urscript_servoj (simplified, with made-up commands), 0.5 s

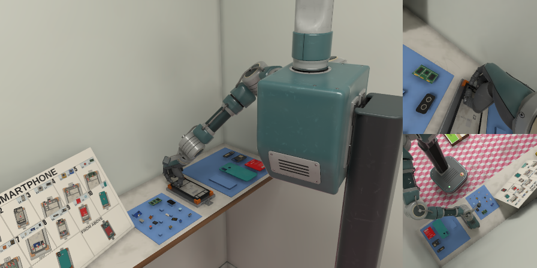R joints 76 37 -121 80 32 -42 97, 614 -195 874, -1 0 -100, 98 -20 -1, 5, tips 18 32 106, 18 60 108, 6 44 64, -10 41 58, -22 41 52. Torso joints 862. Base. Camera -190 711 1630, 54 -74 -41, -82 -57 -5
servoj([1.3182, 0.6386, -2.1078, 1.3886, 0.5610, -0.7307, 1.6996])
rq_move(242)
set_thumb([0.018, 0.032, 0.106])
set_index([0.018, 0.060, 0.108])
set_middle([0.006, 0.044, 0.064])
set_ring([-0.010, 0.041, 0.058])
set_little([-0.022, 0.041, 0.052])
set_torso([0.862])
set_base([0.000, 0.000, 0.0000])

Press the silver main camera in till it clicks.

servoj([1.3307, 0.6495, -2.1047, 1.4094, 0.5687, -0.7421, 1.6909])
rq_move(244)
set_thumb([0.018, 0.033, 0.106])
set_middle([0.006, 0.044, 0.071])
set_ring([-0.010, 0.040, 0.062])
set_little([-0.021, 0.038, 0.056])
set_base([0.000, 0.000, 0.0001])
